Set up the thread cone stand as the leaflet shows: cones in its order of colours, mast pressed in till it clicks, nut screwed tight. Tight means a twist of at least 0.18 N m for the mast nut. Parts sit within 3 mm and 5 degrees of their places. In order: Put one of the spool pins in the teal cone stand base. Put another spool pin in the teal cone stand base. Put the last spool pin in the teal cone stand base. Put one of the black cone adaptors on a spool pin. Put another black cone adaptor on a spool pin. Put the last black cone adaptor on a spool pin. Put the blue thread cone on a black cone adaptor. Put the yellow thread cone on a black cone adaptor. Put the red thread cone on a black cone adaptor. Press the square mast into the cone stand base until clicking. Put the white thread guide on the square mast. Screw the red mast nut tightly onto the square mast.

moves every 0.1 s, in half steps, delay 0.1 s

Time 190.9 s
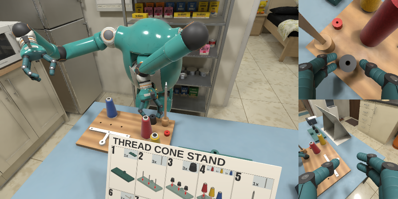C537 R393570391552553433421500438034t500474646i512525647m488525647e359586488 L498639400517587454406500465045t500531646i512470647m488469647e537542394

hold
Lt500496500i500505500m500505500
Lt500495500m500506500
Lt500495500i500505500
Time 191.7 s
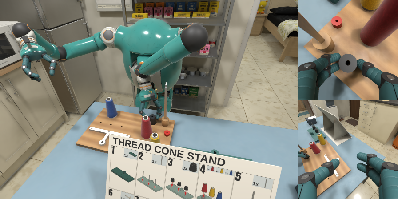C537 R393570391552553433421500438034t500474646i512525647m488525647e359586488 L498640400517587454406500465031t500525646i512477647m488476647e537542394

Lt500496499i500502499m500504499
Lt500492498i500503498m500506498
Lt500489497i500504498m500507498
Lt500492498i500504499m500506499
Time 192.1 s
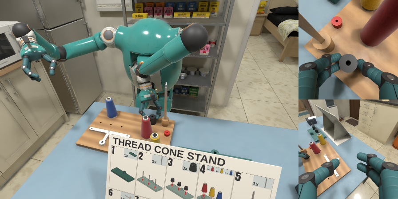C537 R393570391552553433421500438034t500474646i512525647m488525647e359586488 L498640400517587454406500465030t500524645i512478646m488477647e537542394

hold
hold
L494478498500502500500i500505498m500507498
L488452493500504500500
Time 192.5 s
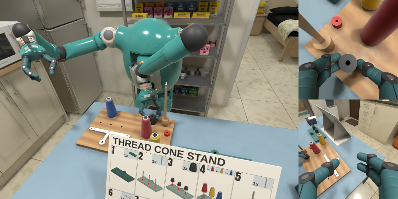C537 R393570391552553433421500438034t500474646i512525647m488525647e359586488 L497638400516587454406500466030t500524645i512478647m488477647e537541394

L483428486500506500500e519446518
L481414482500508500500t500492498i500505499e527438521
L483406476500510500500e539436525
L487406472500510500500
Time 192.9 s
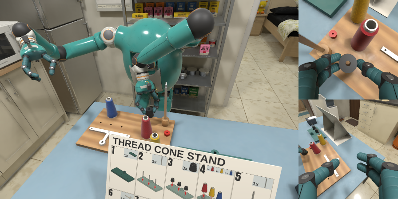C537 R393570391552553433421500438034t500474646i512525647m488525647e359586488 L494623397514587454405499470029t500524645i512478646m488477647e541532397

L493408461500510500500i500506499m500507498
L500412452500510500500t500491498
L509422441500508500500
L518434430500508500500t500491497i500506498m500508498e559484516
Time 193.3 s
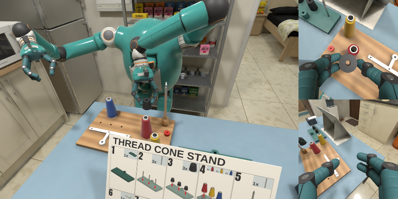C537 R393570391552553433421500438034t500474646i512525647m488525647e359586488 L493601386510588453402499478029t500524646i512478647m488477647e555521403

L528454420500510500500e560496512
L538472413498510499500e559508506
L548494413498510499500t500491497
L555512418498510499500
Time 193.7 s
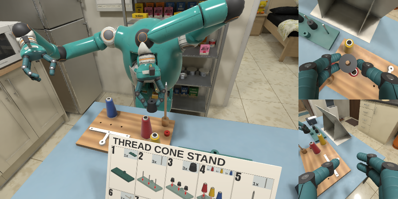C537 R393570391552553433421500438034t500474646i512525647m488525647e359586488 L499594370507588452401499485029t500524645i512478647m488477647e565521404

L561528426499510502500
L566538433499510502500
L570546444498510499500
L573552453498510499500e555532511
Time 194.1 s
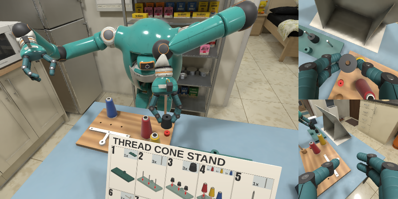C537 R393570391552553433421500438034t500474646i512525647m488525647e359586488 L515602353503588452400499493029t500524645i512478647m488477647e581531405

L573554463499510502500e555524518
L571552472499510502500
L558542482500508500500
L543532488500504500500
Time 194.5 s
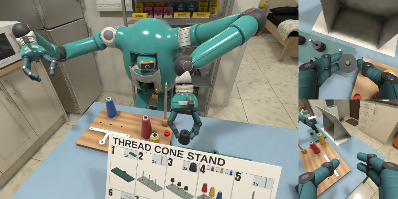C537 R393570391552553433421500438034t500474646i512525647m488525647e359586488 L528612347499587452400499499029t500524645i512478647m488477647e589535408

L521516493498502499500
hold
hold
L500500500
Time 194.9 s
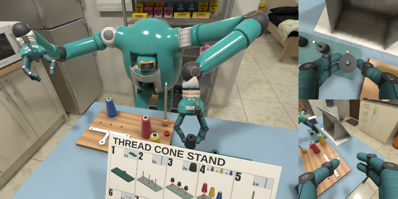C537 R393570391552553433421500438034t500474646i512525647m488525647e359586488 L532615346499587451400499501029t500524645i512478647m488477647e593537409

L501500498
L500502484503500500500
L499504469506500499500
L499506466507500498500
L500506472506500499500
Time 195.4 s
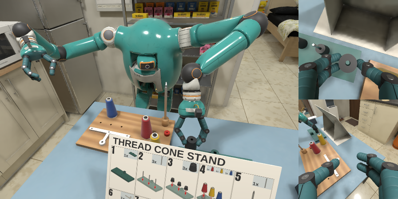C537 R393570391552553433421500439034t500474646i512525647m488525647e359586488 L532616342499588453400500501029t500524645i512478647m488477647e591538408

L500508484503500500500
L499512494
L500514500
L500512500
